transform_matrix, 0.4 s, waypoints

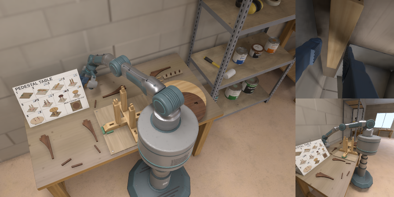R 741 331 779, 2 53 -85, -100 3 -1, 49. Base. Camera -608 450 2247, 55 -28 -79, -43 -90 2
matrix: -0.020 -1.000 0.021 0.741 -0.849 0.028 0.527 0.331 -0.528 -0.008 -0.849 0.779; gripper: 0.049
base: 0.000 0.000 0.000

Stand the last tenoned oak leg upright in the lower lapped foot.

matrix: -0.019 -1.000 0.024 0.744 -0.849 0.029 0.528 0.330 -0.528 -0.011 -0.849 0.760
